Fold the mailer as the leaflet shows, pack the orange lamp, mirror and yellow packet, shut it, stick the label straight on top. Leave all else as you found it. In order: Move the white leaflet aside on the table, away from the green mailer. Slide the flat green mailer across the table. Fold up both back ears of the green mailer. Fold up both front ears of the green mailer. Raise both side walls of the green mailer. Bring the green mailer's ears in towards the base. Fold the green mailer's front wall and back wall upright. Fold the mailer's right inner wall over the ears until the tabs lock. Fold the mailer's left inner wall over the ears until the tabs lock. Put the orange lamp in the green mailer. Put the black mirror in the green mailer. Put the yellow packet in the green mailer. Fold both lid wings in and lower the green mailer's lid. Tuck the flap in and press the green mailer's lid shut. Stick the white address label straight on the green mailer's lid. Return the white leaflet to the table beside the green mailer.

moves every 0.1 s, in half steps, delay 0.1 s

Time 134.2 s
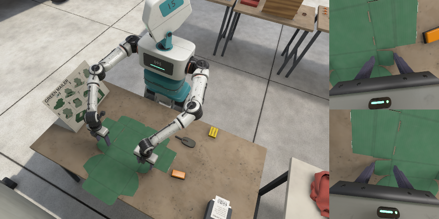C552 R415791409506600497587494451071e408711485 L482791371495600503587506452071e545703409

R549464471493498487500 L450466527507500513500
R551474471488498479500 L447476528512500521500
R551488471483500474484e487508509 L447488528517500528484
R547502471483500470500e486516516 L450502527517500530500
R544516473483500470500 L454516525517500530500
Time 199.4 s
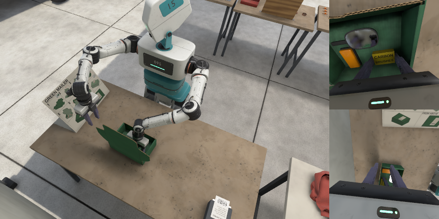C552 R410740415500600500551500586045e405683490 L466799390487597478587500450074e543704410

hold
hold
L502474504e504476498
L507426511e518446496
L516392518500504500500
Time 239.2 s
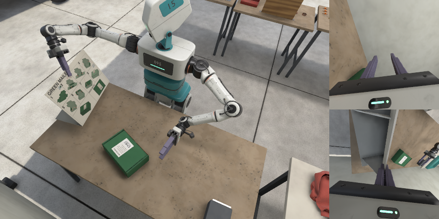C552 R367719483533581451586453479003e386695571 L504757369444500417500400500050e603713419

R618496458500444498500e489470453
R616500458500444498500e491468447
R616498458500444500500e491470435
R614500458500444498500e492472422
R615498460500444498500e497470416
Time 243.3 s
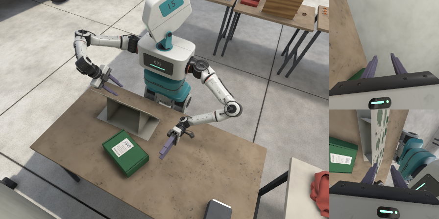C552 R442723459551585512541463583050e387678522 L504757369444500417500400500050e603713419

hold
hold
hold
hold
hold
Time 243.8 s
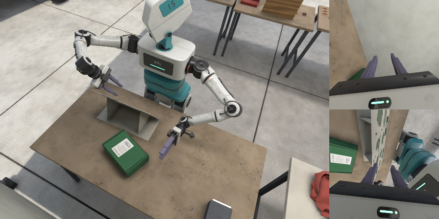C552 R442723459551585512541463583050e387678522 L504757369444500417500400500050e603713419

done
